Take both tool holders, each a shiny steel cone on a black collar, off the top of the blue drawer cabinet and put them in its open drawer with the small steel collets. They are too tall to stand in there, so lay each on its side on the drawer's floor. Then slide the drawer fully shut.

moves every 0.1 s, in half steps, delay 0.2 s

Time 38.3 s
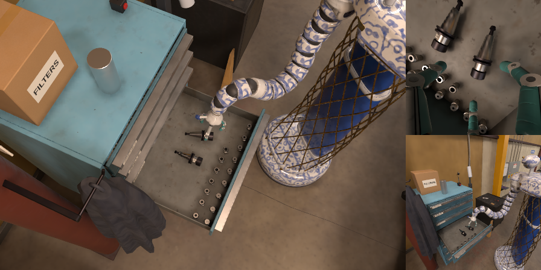C569 R521965436480596478531527591110t500437647i554531647m446532647e593922469

R598414416504494515500e623436399
R599424412506494516500e632428398
R604436408506492516500e642422405
R605448404506492516500e649412414
R607464400505492513500e640426434
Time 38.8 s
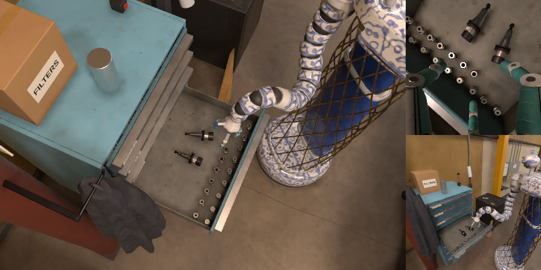C569 R537950421472594479524528593110t500437647i554531647m446532647e613912453

R607478396505494513500e626450452
R605494393505494513500
R602508392503494512500
R600520391502494512500
R598530390502496512500
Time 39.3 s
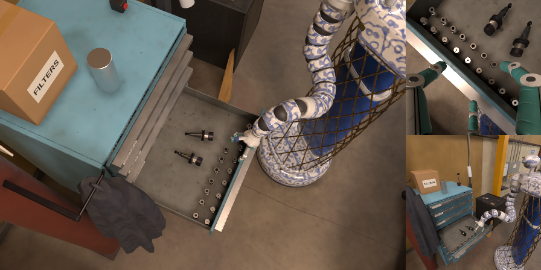C569 R558945401464591481517526595110t500437647i554531647m445532647e639900440

R596542391502496512500
R589554395502496512500
R580574402502494510500
R567590411502494512500
R551598428502494510500
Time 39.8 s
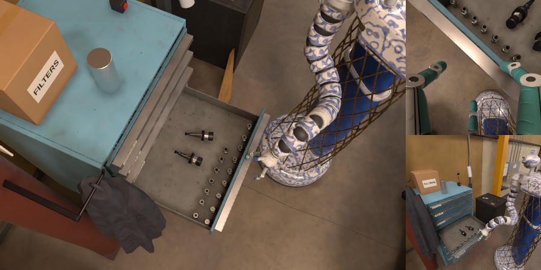C569 R576953380457589483513525596110t500437647i554531647m445532647e653904436

R537598446500494509500
R520578463499494506500
R512558477498496504500
R505534489499498502500
hold
